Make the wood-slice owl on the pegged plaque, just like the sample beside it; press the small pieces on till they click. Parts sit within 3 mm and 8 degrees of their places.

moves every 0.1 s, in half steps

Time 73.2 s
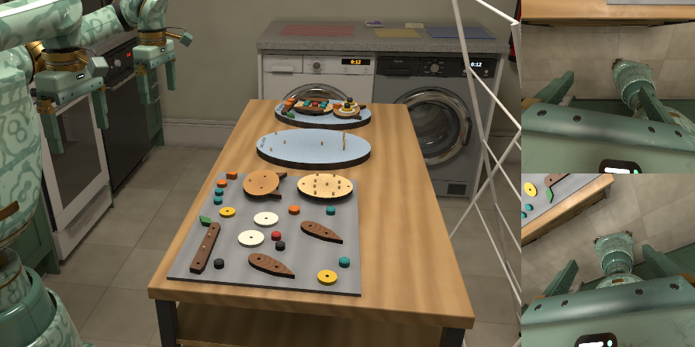C527 R420583449500600500463500407110e382535389 L435594543499600500464499407110e404553606

hold
B501501500
B503502499
R500500500 L500500500 B507504497
B511506495
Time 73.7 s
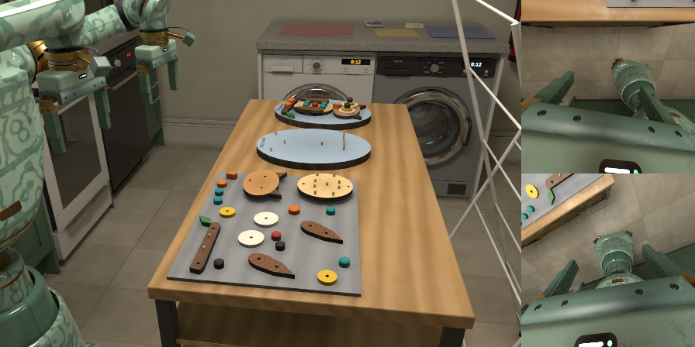C527 R422582449500600500462500407110e383535389 L437594542499600500463499407110e406553606

B515509494
B517510494
B520512493
B523513491
B525515490
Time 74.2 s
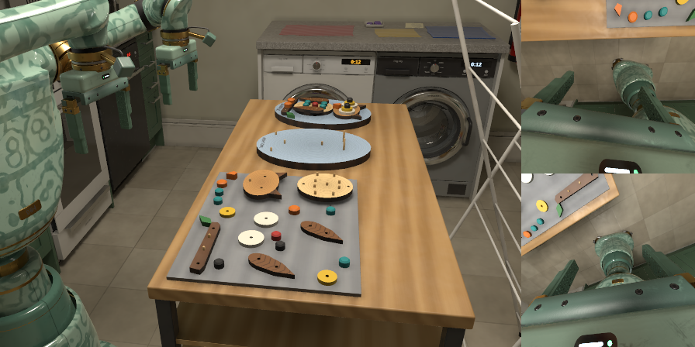C527 R433582448500600500460500408110e392535389 L451594541499600500461499408110e420553605

B526516490
B527516490
B528516489
B529517489
B529517489
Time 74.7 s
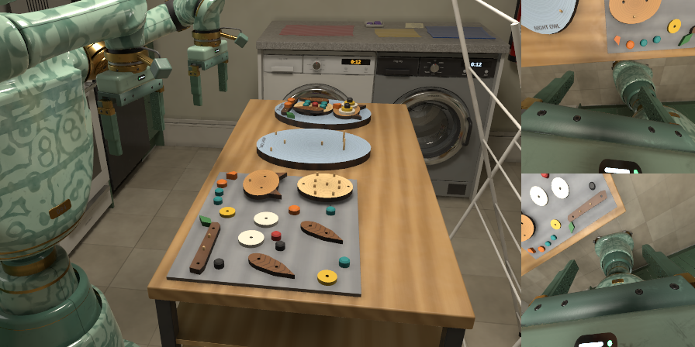C527 R449583446500600500456500410110e405535389 L470594539499600500457499410110e441553604

B528516489
B526515490
B525515490
B523514491
B521512492
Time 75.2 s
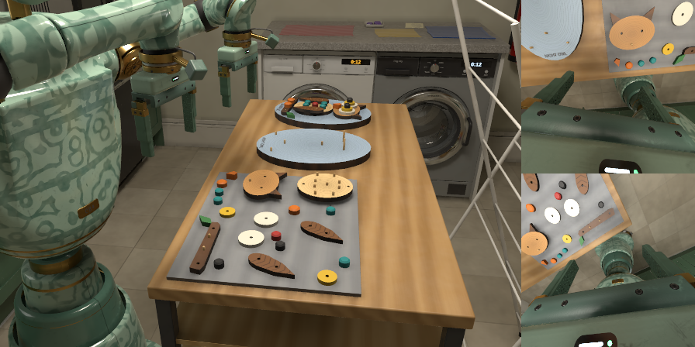C527 R461583444500600500453500412110e417535389 L486594536499600500454499411110e461553602

B518510494
B515509494
B511507496
B507505497
B504502498
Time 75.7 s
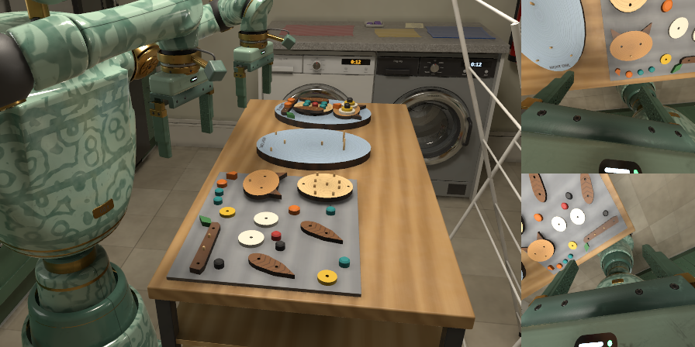C527 R469583443500600500452500412110e423535388 L495594534499600500452499412110e472553601

hold
hold
hold
hold
R501500468500510500500 L500520486500520500500
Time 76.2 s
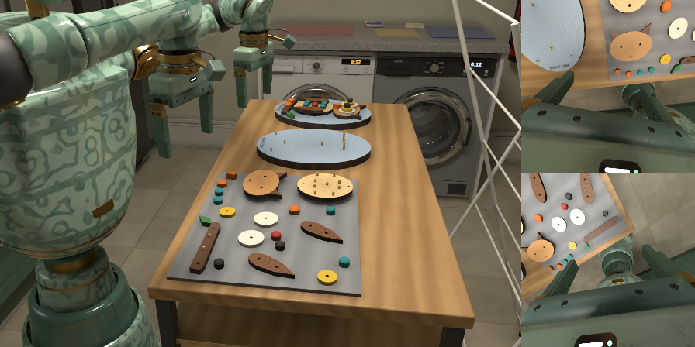C527 R469583442500600500451500413110e423535388 L496594534499600500451499413110e472553600

R502498434500518500500 L501540470500542500497
R500498412500524500500 L503556458500558500500
R498500404500526500500 L503564454500566498496
R492498402500528500500 L503570454500570498500
R485498396500530500500 L503570452498572500500
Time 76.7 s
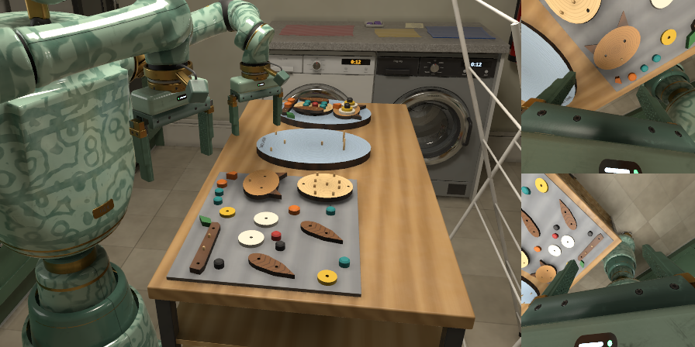C527 R468583418500600501432500427110e412536376 L496611523499600501412500453105e480551593

R479498394498530500500 L503568450498572500500
R473498393498530500500 L503570450498572498496
R467498397498530500500 L503568454498568498500
R464500401500530500500 L501564462498562498500
R460498407498528500500 L501558474498542498500
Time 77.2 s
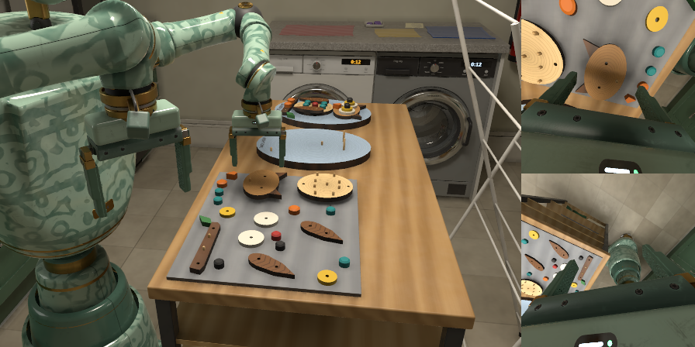C527 R460583390500600501414501448110e395538366 L497629512500600500401500511101e490555581

R456498413498526500500 L500548486
R456498423498524500500 L500528496500504500500
R460498435500522500500
R475498461 L500500500
hold
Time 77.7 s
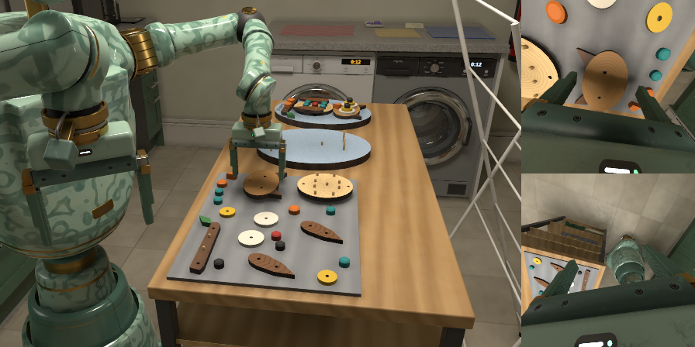C527 R451582374500600501407501464110e381540361 L497634510500600500401500515101e492557579

R500498502498502500500
R500500502 L500500502
hold
hold
hold
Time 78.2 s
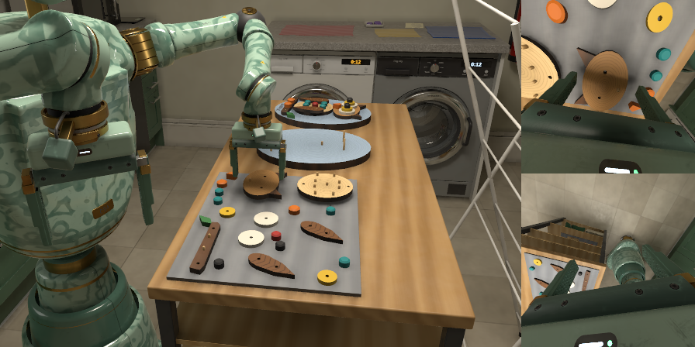C527 R451583374500600500406501465110e381540361 L497634510500600500401500515101e492557579

L502518504
L504534506500498498500
L502536506
L500526502
L500516500
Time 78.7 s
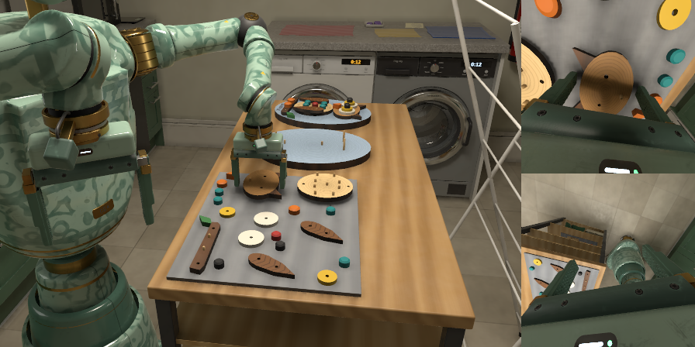C527 R451583375500600500406500465110e381540361 L498641511500600500401500514101e492561578

L500510500498500500460
L500504500500500500460
L498500500500500500460
L500500500500500500490
L500494500500500500490
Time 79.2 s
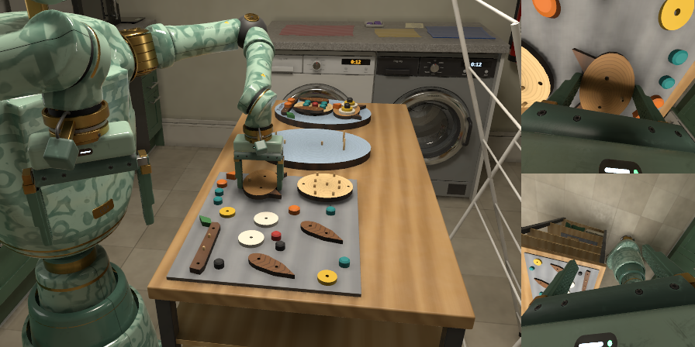C527 R451583375500600500406500465110e381540361 L498642511500600500401500514086e492561578

L500468502500500500490
L502440506
L525428527
L551432551
L576456574
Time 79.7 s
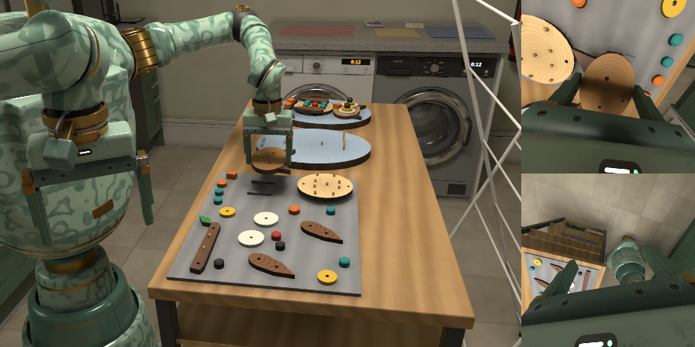C527 R451583374500600500406501465110e381540361 L503628517500600499401500514086e488557585

L588482588
L594494594502498500500
L594496594
L596496596e488500514
L596496596
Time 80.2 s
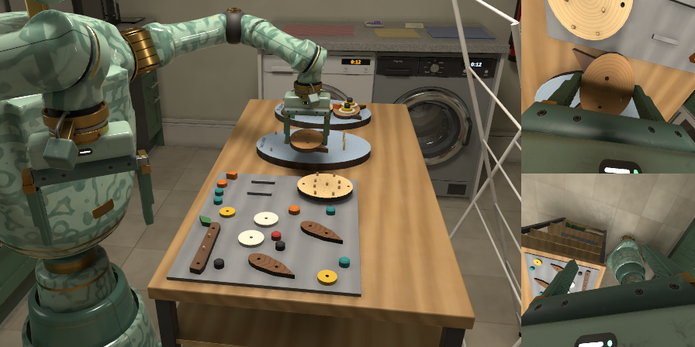C527 R451583375500600500406501465110e381540361 L530626543499600499401499514086e481560594

L596494594
L594496594
L590496588
L578502578
L553516553500498498500
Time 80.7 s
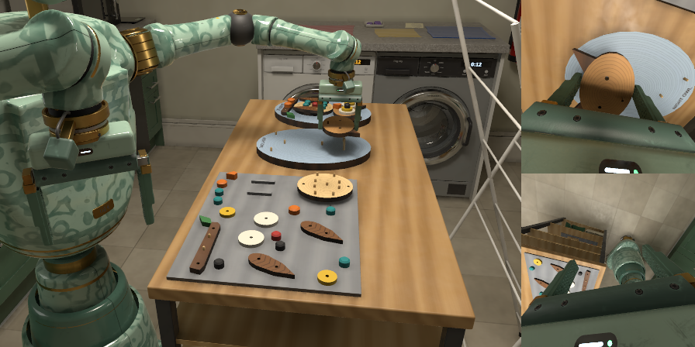C527 R451583375500600500406500465110e381540361 L553625565499600499401499514086e485560589

L531528529
L512522512
L504508504
hold
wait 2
L500500502
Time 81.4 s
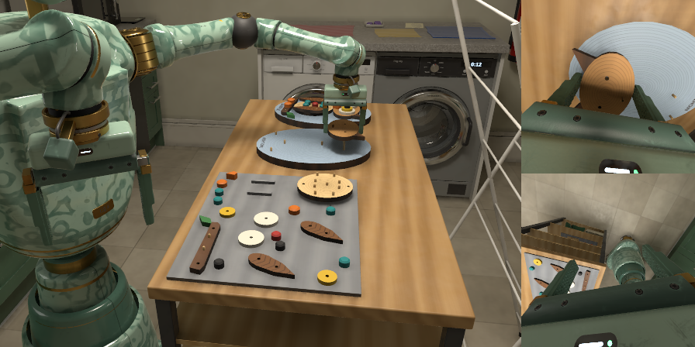C527 R451583375500600500406500465110e381540361 L555629568500600499401500513086e487562586

L500502506
L500506504
L500508502
L500510500
L498510500
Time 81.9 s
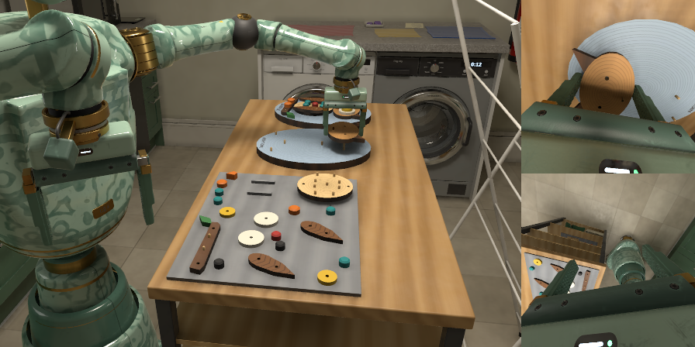C527 R451583375500600500406500465110e381540361 L556632568500600500401500513086e487562586

L498510500
L500510502
L500510500
L500510500
L500510500
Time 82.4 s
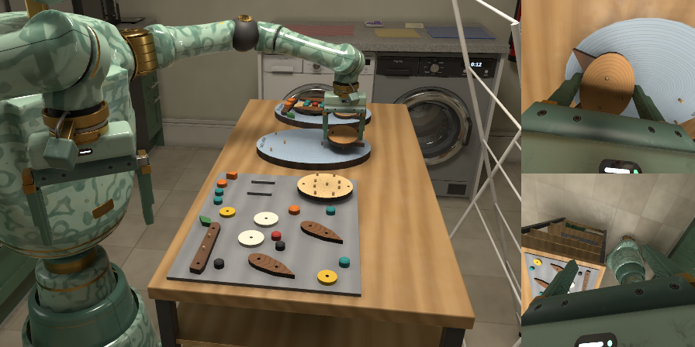C527 R451583375500600500406500465110e381540361 L555634568500600500401500513086e488563586

L500510500
L500510500e500498498
L500510500e500498498
L500510500e500500498
L500512500e500504498
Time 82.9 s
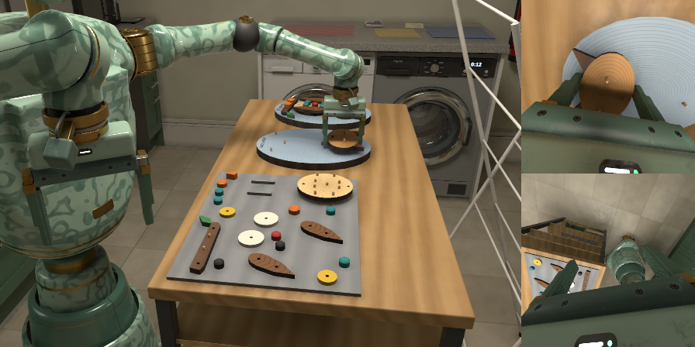C527 R451583375500600500406500465110e381540361 L555637568500600500401500513086e488564585

L500510500e500502498
L500510500
L500508500
L500510500
hold
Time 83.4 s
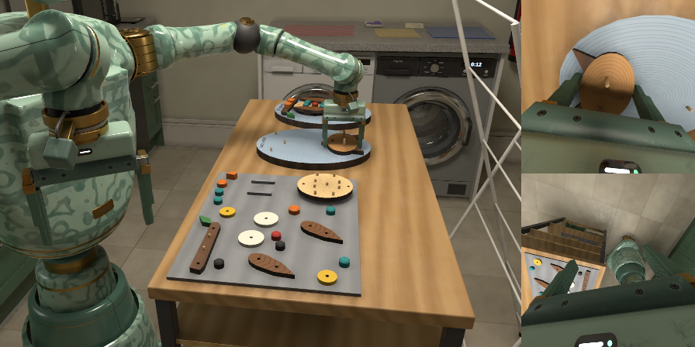C527 R451583375500600500406501465110e381540361 L555640568500600500401500513086e489565584

hold
L500502500500500500500
hold
L500500500
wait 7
L500498500500500500510
L500500500500500500507
hold
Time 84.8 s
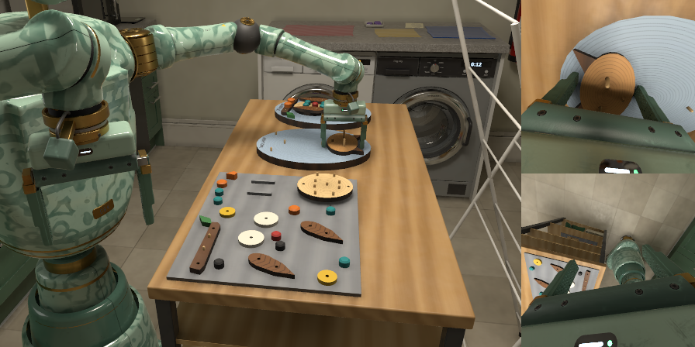C527 R451583375500600500406500465110e381540361 L556640568500600500401500513093e488565585

L498480500
L496450500500500500496
L484432480
L461434451502500500495
L442452421
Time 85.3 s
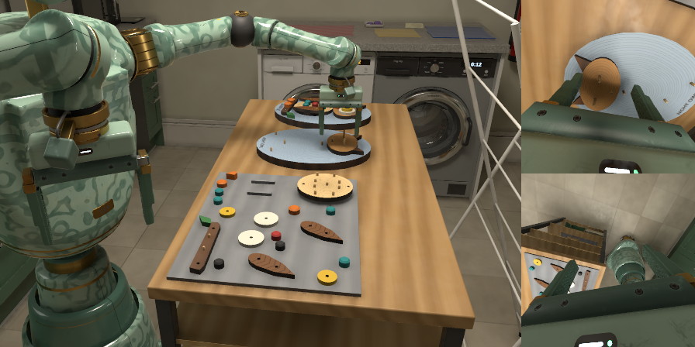C527 R451583375500600500406500465110e381540361 L550627561501600500401501513084e485561588

L430478404500500500494
L423496398
L419500394500502502495e506488494
L419500394e514484482
L421500394498500502495e519486474
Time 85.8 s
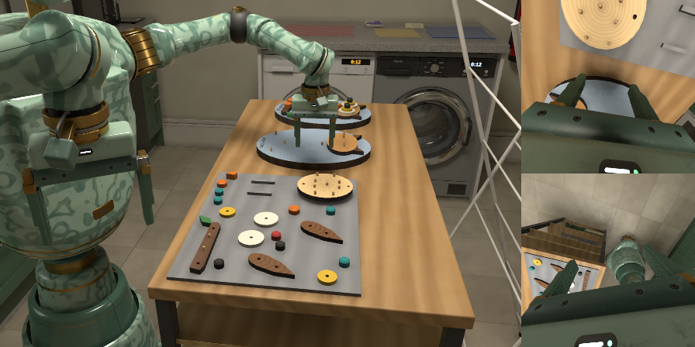C527 R451583375500600500406500465110e382540361 L531626534501600501401501513068e485558589

L419500392498500502500e527484461
L417502392498502502494
L417502392
L419502392498500502495
L419500392
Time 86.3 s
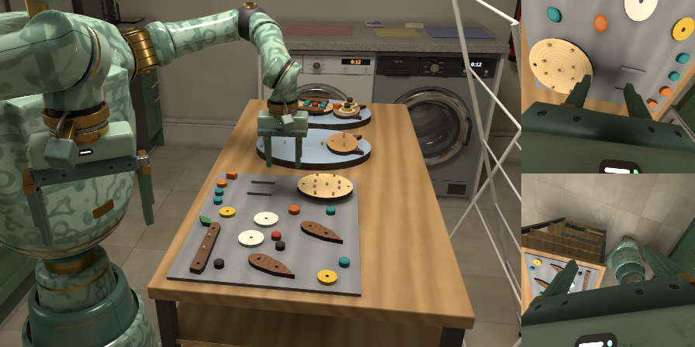C527 R451583375500600500406500465110e381539361 L512626509501600500401501514057e493554576

L417500392498502502494e536476407
L415502392e531476395
L415502392498502502495
L415500392
L415500392498500502495
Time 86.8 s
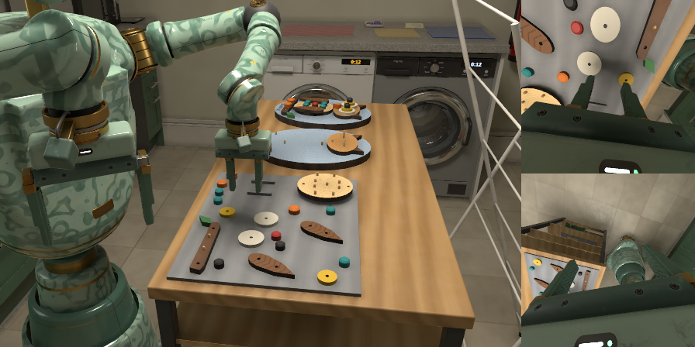C527 R451583375500600500406500465110e381539361 L490626478501600500401501515041e501548548

L417500394
L419500396500502502497
L428508408
L440522427498500502500
L461536453
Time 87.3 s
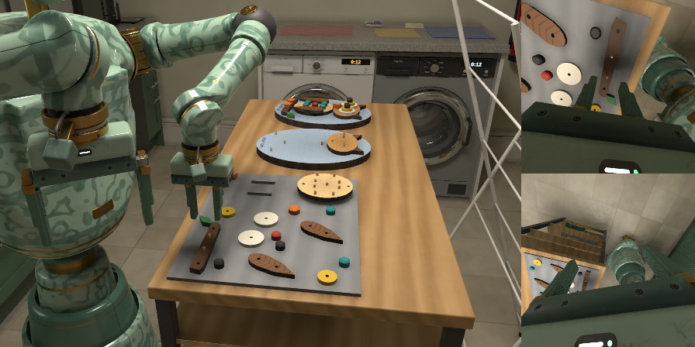C527 R451583374500600500406500465110e381540361 L473629455501600501401501515038e498548518

L481544478
L494536492
L498518498
hold
hold
L500502502
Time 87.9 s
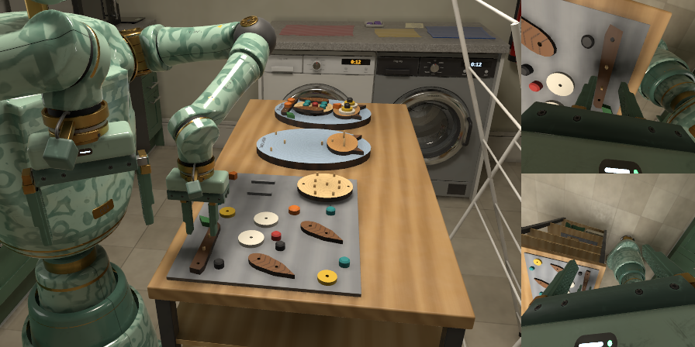C527 R451583375500600500406500465110e381540361 L471635453500600500401500515038e497553514

L506516504
L514532506
L512536506
L504532504
L498520500
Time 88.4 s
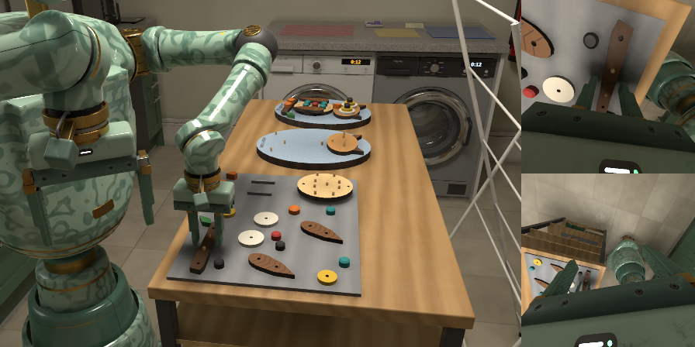C527 R451583375500600500406500465110e381540361 L474642455500600500401500515038e498558514

L498510500500500500462
hold
hold
hold
L500496500
L500470500
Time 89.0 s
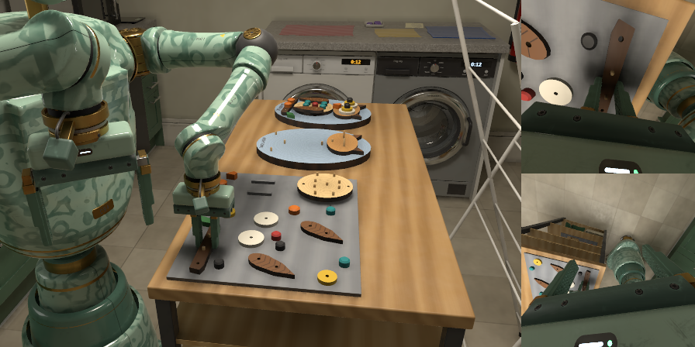C527 R451583375500600500406500465110e381540361 L473643454500600500401500515023e498558514

L500440504498498500500
L504422520500488500500
L511422542500476500500
L518446566500456500500
L524476583502438500500
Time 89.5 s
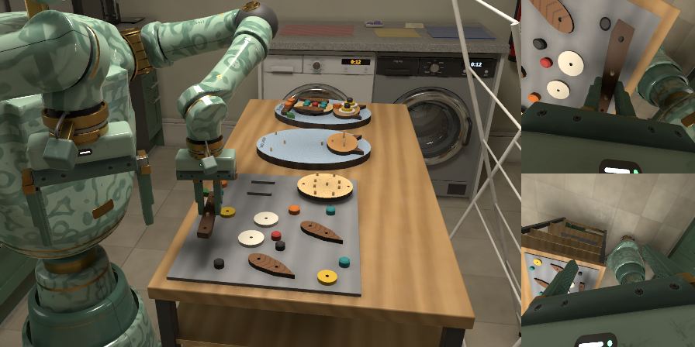C527 R451583374500600500406501465110e381540361 L475627462500600499400500497023e499545525

L528494595502428500500
L528498599502426500500
L528500599502426502500
L528500601500426500500
L528500601500426500500e483508612
